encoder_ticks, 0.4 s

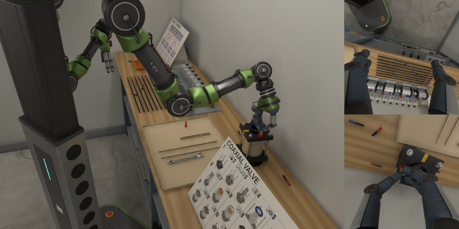R joints 35 22 87 -37 -93 -116, 484 -581 1073, 1 1 -100, 29 96 2, 4, tips 0 -9 145, 12 10 148, -12 13 149. L joints 7 -6 131 -34 -99 -135, 415 318 1123, 0 0 -100, 42 91 0, 126, tips 0 75 145, 12 -74 147, -12 -74 147. Torso joints 817. Base. Camera -518 -900 1780, 65 52 -55, 63 -78 1
2447,2299,3035,1629,986,732,4,0,-9,145,12,10,148,-12,13,149,2124,1984,3533,1666,920,513,126,0,75,145,12,-74,147,-12,-74,147,817,0,0,2048

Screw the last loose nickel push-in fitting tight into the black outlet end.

2469,2249,3084,1763,1163,448,1,0,-9,146,12,7,146,-12,8,146,2123,1985,3531,1665,920,514,126,0,75,145,12,-74,147,-12,-74,147,817,0,0,2048
